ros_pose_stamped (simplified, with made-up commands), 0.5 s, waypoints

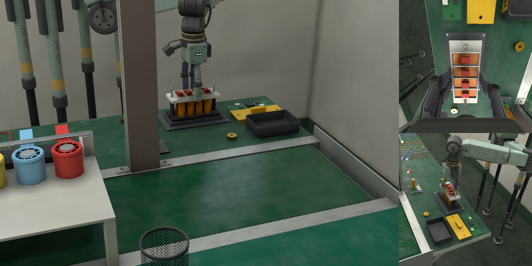R 696 -40 89, 0 0 -100, 91 -42 0, 57. Camera 1673 -971 633, -64 63 -45, 70 72 1
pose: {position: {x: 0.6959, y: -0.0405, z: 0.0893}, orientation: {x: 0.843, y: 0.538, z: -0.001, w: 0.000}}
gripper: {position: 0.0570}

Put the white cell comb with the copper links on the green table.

pose: {position: {x: 0.6959, y: -0.0405, z: 0.1593}, orientation: {x: 0.843, y: 0.538, z: -0.002, w: 0.000}}
gripper: {position: 0.0481}
